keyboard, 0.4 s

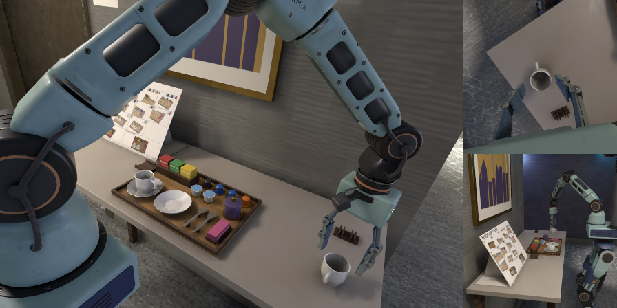R 293 429 399, 0 100 0, -70 0 72, 76. Base. Camera 521, 5 46 89, 99 -10 0

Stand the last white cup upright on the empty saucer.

> d1 f31 w3
